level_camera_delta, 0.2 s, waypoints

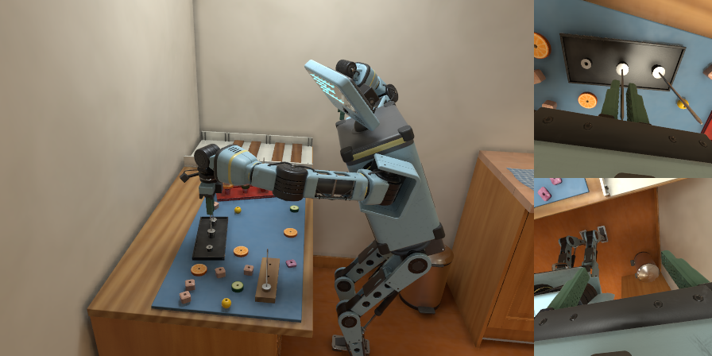R 361 566 1831, 0 100 0, 9 0 100, 110. L -183 746 1235, 0 100 0, 10 0 100, 12. Base. Camera 1761, 1 45 89, 100 -2 0

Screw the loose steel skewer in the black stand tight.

R500500500 L500500500501446499500 B500500500
